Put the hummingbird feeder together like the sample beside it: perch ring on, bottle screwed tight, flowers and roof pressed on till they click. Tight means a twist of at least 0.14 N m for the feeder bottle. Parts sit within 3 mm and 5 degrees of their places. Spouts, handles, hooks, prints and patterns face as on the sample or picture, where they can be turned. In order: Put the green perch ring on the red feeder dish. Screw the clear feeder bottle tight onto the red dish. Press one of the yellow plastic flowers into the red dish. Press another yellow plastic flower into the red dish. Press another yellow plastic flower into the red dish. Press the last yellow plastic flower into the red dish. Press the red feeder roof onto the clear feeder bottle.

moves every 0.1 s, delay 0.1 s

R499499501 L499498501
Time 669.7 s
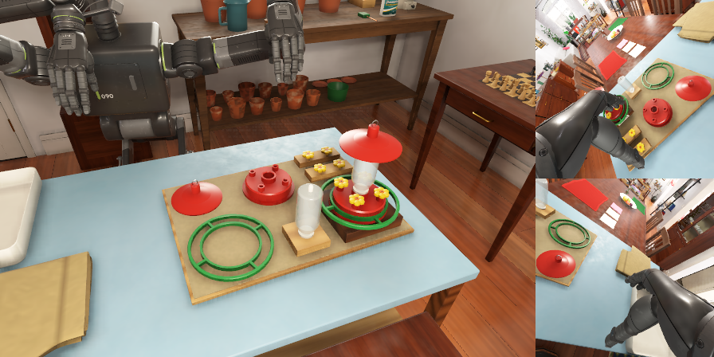C538 R398587443500600500516500401096t515488623i521606624m504606625r487607622l472604602e316550457 L506576463500600500484500599096t515512623i521394624m504394625r487393622l472396602e517582540

R499495502 L498495502
R498487503499500500500e503496499 L498487503499500500500e500496496
R498477504e503490500 L498477504e500489494
R498470504e503484502 L498470504e499482492
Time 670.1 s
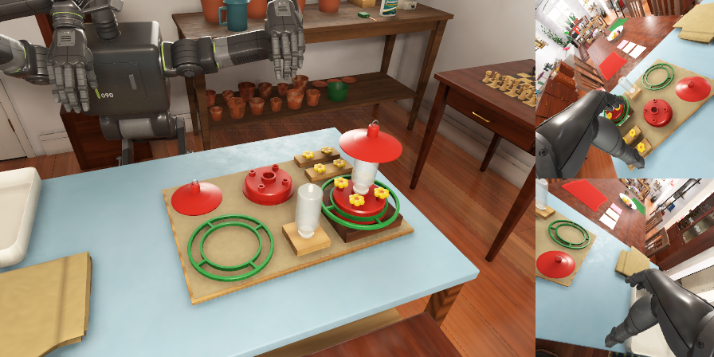C538 R398584443500600500516500401096t515488623i521606624m504606625r487607622l472604602e317550457 L505573463500600499484501599096t515512623i521394624m504394625r487393622l472396602e517582539

R499469502e503481504 L498468503e498479491
R499472500e502481505 L499471500e498479492
R499477499e501482505 L499476499e498482495
R499482499e500484504 L499481499e498485496
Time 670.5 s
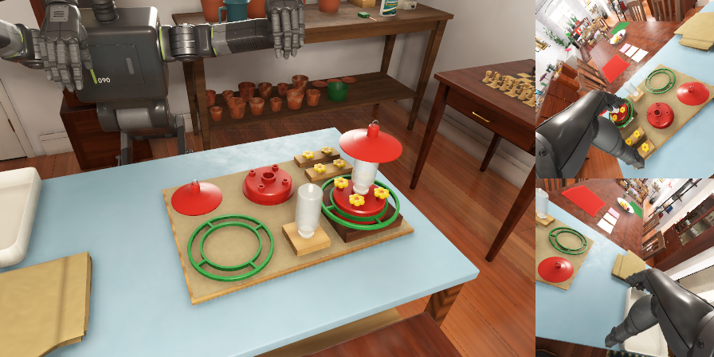C538 R398573444500600500516500401096t515488623i521606624m504606625r487607622l472604602e317543458 L505562464500600499484501599096t515512623i521394624m504394625r487393622l472396602e516574536

R499482499e500485503 L499482500e498486496
R499482499e501484503 L499482499e498486495
R499487500e500486502 L499486498e498488497
R499494499501500500500e501493500 L499494498501500500500e498497494
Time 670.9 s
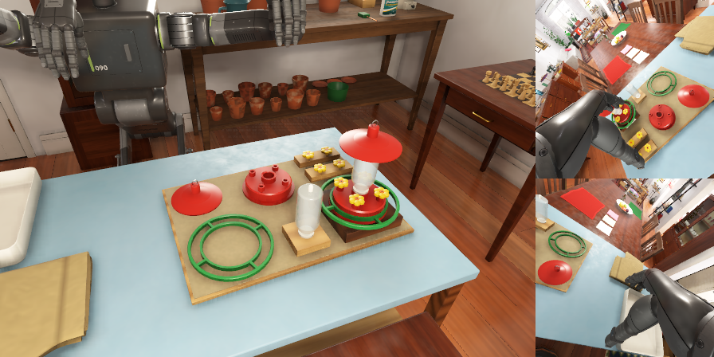C538 R398566443500600500516500401096t515488623i521606624m504606625r487607622l472604602e317537460 L506555463500600499484501599096t515512623i521394624m504394625r487393622l472396602e515568534

Re501500498
hold
hold
hold
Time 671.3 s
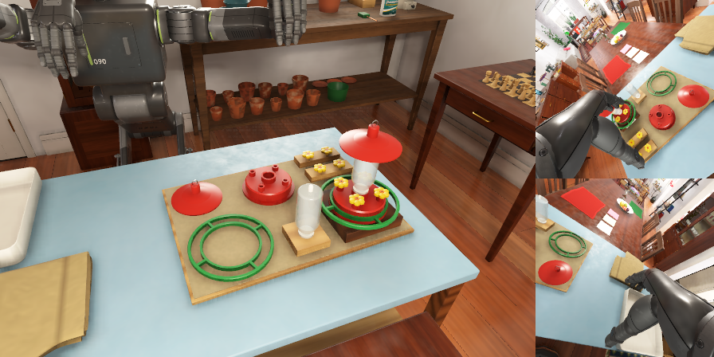C538 R399566443500600501516501401096t515488623i521606624m504606625r487607622l472604602e317536459 L506555462499600500484500599096t515512623i521394624m504394625r487393622l472396602e515567533

hold
B500502501
B502508503
B504516506
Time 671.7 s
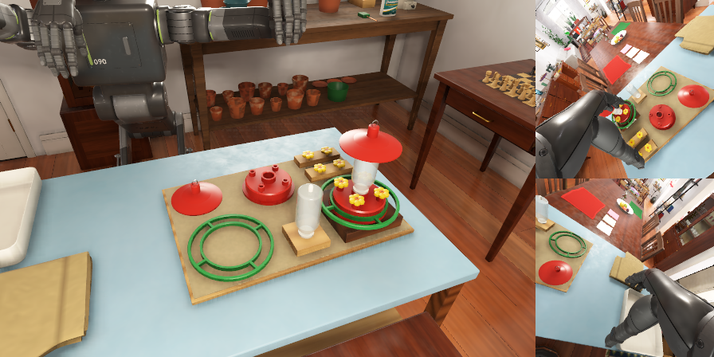C538 R399566443500600501516501401096t515488623i521606624m504606625r487607622l472604602e318536459 L506555463500600500484500599096t515512623i521394624m504394625r487393622l472396602e515567533

B506525510
B508533513
B510540516
B511546519
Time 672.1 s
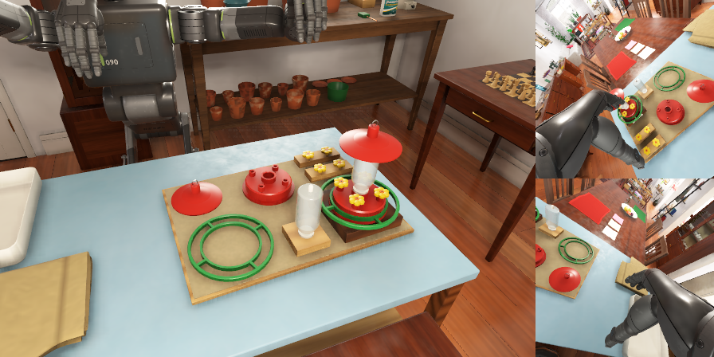C538 R413565443500600501519501402096t515488623i521606624m504606625r487607622l472604602e330536457 L520555466500600500481500598096t515512623i521394624m504394625r487393622l472396602e525567536

B511551521
B512556523
B514560523
B515563525
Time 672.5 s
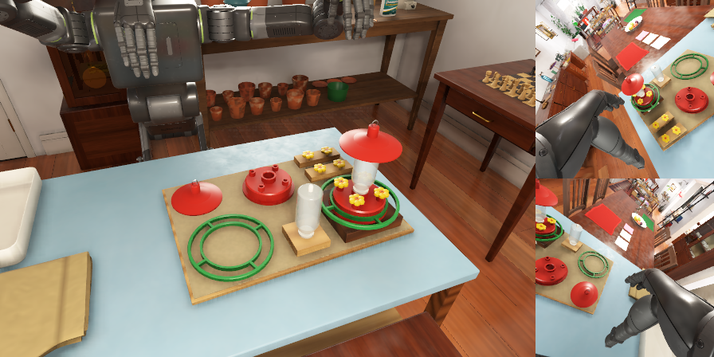C538 R438566444500600501524501403096t515488623i521606624m504606625r487607622l472604602e356536453 L543555472500600500476500597096t515512623i521394624m504394625r487393622l472396602e546567543

B514564525
B514564526
B514563526
B514561525
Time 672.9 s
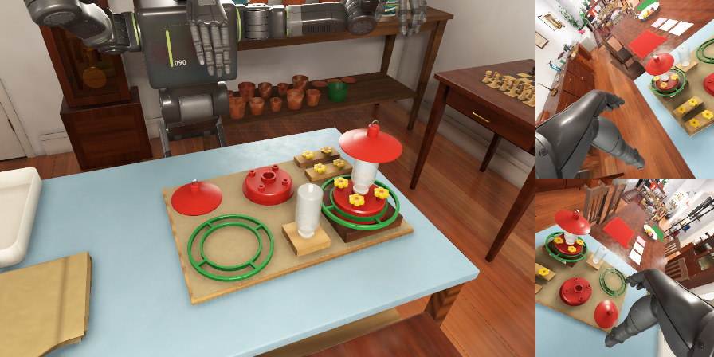C538 R477566448499600501532501405096t515488623i521606624m504606625r487607622l472604602e390536451 L580555485499600500468500595096t515512623i521394624m504394625r487393622l472396602e573567554

B513560524
B513555522
B512550520
B510543517
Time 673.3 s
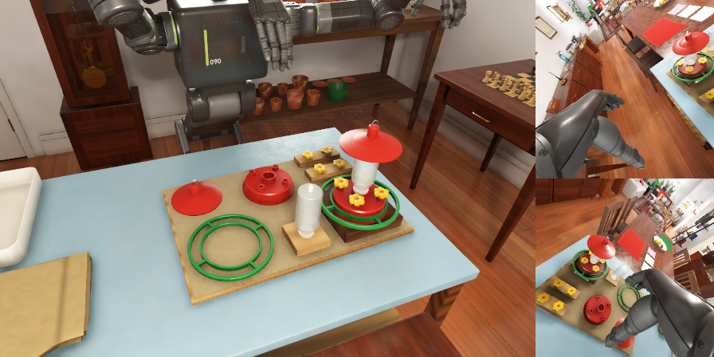C538 R508566453499600500538501408096t515488623i521606624m504606625r487607622l472604602e422536450 L608555497499600500461500592096t515512623i521394624m504394625r487393622l472396602e598567566

B509537515
B507530512
B505522509
B503514505
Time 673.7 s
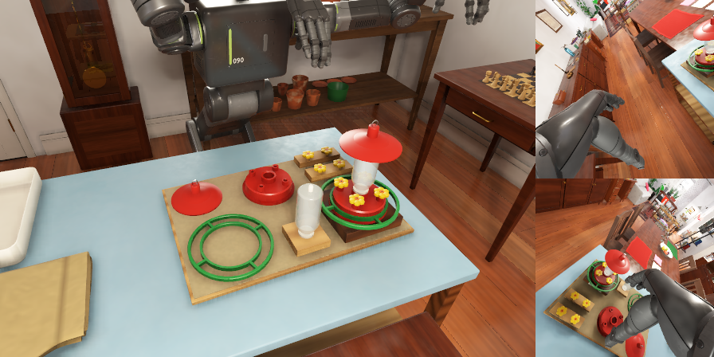C538 R525565457499600500542501409096t515488623i521606624m504606625r487607622l472604602e442536451 L623555505499600500458500591096t515512623i521394624m504394625r487393622l472396602e613567574

hold
hold
hold
hold
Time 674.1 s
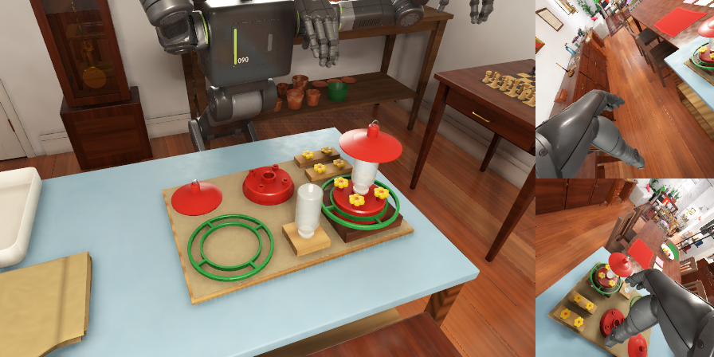C538 R529565458500600501542501409096t515488623i521606624m504606625r487607622l472604602e446536452 L626555507500600500457500590096t515512623i521394624m504394625r487393622l472396602e616567576

hold
hold
hold
hold
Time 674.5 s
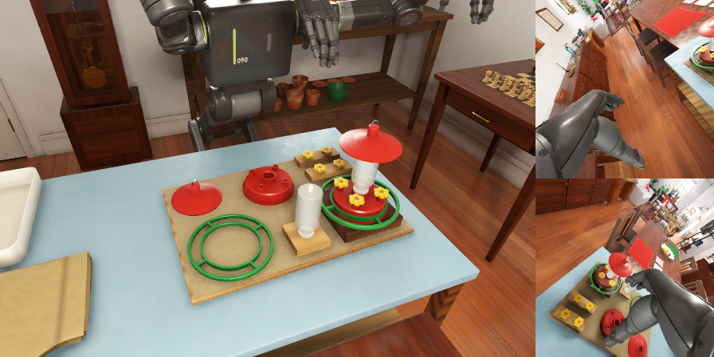C538 R529566458499600501542501409096t515488623i521606624m504606625r487607622l472604602e447536452 L627555507499600500457500590096t515512623i521394624m504394625r487393622l472396602e616567577

R497499500
hold
hold
hold
Rt500496499i500505498m500502499r500501500
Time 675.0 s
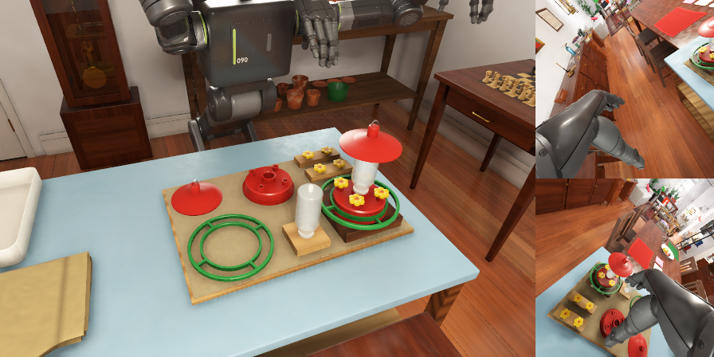C538 R529566458499600501542501409096t515488623i521606624m504606625r487607622l472604602e447536452 L627555507500600500457500590096t515512623i521394624m504394625r487393622l472396602e616567577

Rt499488494i500514493m500509495r500506497l500502498
Rt499482489i500518489m500517489r500509494l499507495
Rt502481486i500515488m500518487r500518487l498516487
Rt502487489i500514487m500513489r500518486l497519483
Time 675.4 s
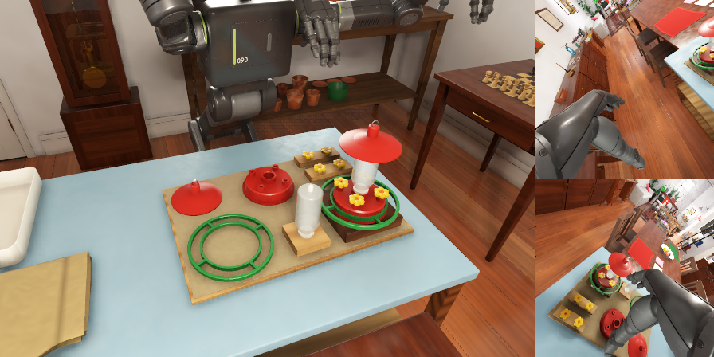C538 R529566458499600501542501409096t514476617i521616620m504616620r487612619l472605602e447536452 L627555507499600500457500590096t515512623i521394624m504394625r487393622l472396602e616567577

Rt500494494m500508493l498513487
Rt498498498r500506495l499506492
Rt499500499
R497501498t500503502i500497503m500497503r500497503l501498503
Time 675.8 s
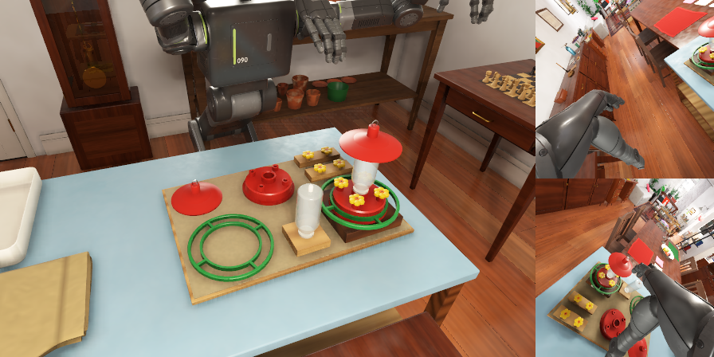C538 R529566458499600501542501409096t515464607i521630607m504630608r487630605l469624585e447536452 L627555507499600500457500590096t515512623i521394624m504394625r487393622l472396602e616567577

R492508490500501500500t501504504i500495504m500495504r500495504
R485518479500502500500t500504504i500495504m500495504r500495504
R478528468500504500500t500503503i500495504m500496504r500496504l501497504
R474535462500505499500t500503503
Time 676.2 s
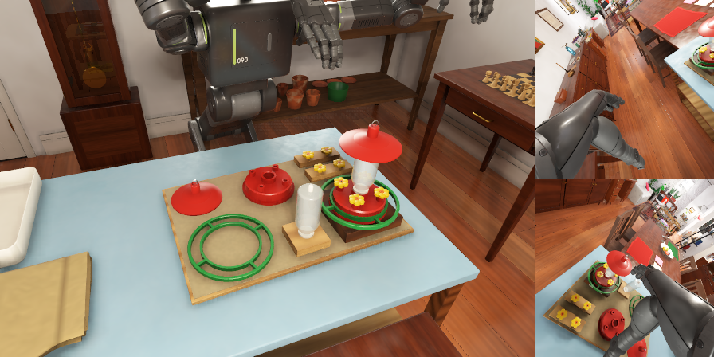C538 R527569455499600500541501409096t515468610i521625611m504626612r487626608l470622588e444538450 L627555507499600500457500590096t515512623i521394624m504394625r487393622l472396602e616567577

R472539458500505499500i500500501m500501500
R472538458499505500500t500507504i500496502m500497501
R471538458499505500500t500500499i500499501m500499501
R471539458499505500500t500504502i500496502m500497501
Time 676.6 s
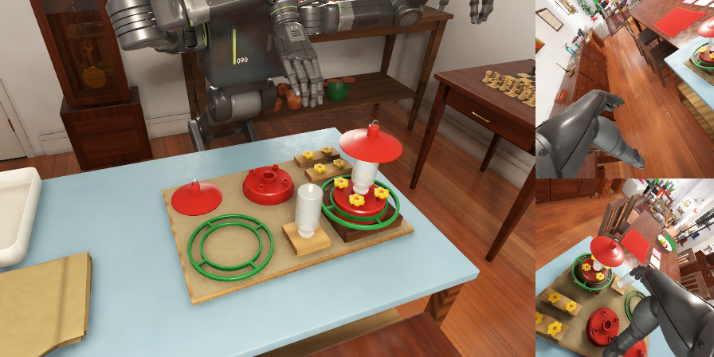C538 R517583439500600500536500407096t515472614i521622613m504624614r487624611l471619590e431548445 L627555507500600500457500590096t515512623i521394624m504394625r487393622l472396602e616567577

R472539458500504500500t500512506i500493504m500495502
R472538458500505500500t500499499i500499500m500499500
R472538457499505500500t500494497i500504498m500502499
R472538458499505499500
